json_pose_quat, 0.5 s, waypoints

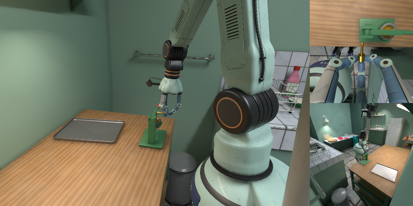R 200 -238 1004, 4 1 -100, -49 -87 -3, 11, tips 0 -16 147, 14 9 147, -6 4 144. Base. Camera 137 503 1324, 15 -92 -36, -98 -17 4
{"arm": {"position": [0.200, -0.238, 1.004], "rotation": [0.011, -0.967, 0.256, -0.017], "gripper": 0.011, "thumb": [0.000, -0.016, 0.147], "index": [0.014, 0.009, 0.147], "middle": [-0.006, 0.004, 0.144]}, "base": [0.000, 0.000, 0.000]}

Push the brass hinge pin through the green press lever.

{"arm": {"position": [0.185, -0.255, 0.974], "rotation": [0.007, -0.967, 0.255, -0.012], "gripper": 0.000, "thumb": [0.000, -0.011, 0.145], "index": [0.009, 0.002, 0.144], "middle": [-0.006, 0.003, 0.144]}}
